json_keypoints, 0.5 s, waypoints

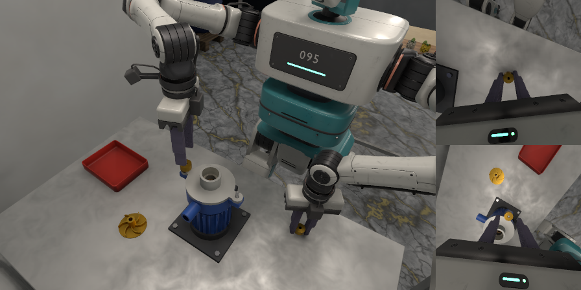R 460 -136 249, 0 0 -100, -91 -42 0, 48. L 327 152 13, 0 0 -100, -51 86 0, 27. Base. Camera 785 188 708, -59 -41 -69, -59 81 2
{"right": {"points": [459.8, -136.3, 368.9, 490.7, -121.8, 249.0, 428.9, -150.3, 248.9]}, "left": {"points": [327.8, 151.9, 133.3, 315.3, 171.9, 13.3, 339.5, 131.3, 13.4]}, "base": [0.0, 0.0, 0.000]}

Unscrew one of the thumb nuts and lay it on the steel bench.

{"right": {"points": [459.6, -137.0, 347.8, 490.4, -122.4, 227.8, 428.6, -150.9, 227.7]}, "left": {"points": [328.0, 151.8, 133.3, 310.2, 180.7, 13.3, 345.1, 122.2, 13.3]}, "base": [-0.2, 0.0, 0.000]}
